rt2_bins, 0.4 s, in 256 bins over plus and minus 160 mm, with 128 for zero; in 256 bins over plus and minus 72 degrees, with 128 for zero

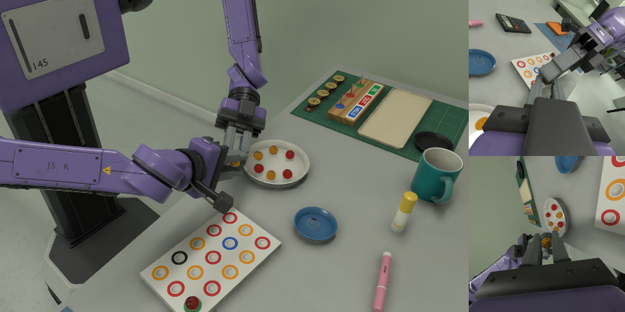R 593 66 130, 1 88 -47, 1 -47 -88, 22. L 577 77 123, 50 -78 -38, -71 -62 32, 21. Camera 954 -339 612, -51 56 -65, 74 67 0

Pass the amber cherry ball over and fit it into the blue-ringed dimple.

0 128 128 128 128 128 128 205 128 128 128 128 128 128 155
